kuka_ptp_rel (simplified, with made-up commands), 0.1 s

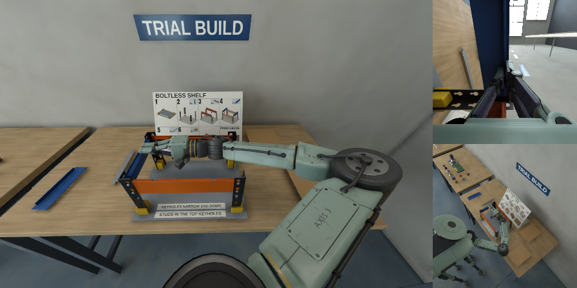R joints 63 104 -100 125 31 34 151, 620 228 172, 0 100 0, 0 0 100, 3. Torso joints 615. Base. Head -2 40. Camera 239 -4 505, 77 -2 -64, -3 -100 0

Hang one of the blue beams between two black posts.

PTP_REL {A1 0.72, A2 -0.54, A3 0.62, A4 0.63, A5 0.09, A6 -0.50, A7 -0.65}
GRIP(0.0)
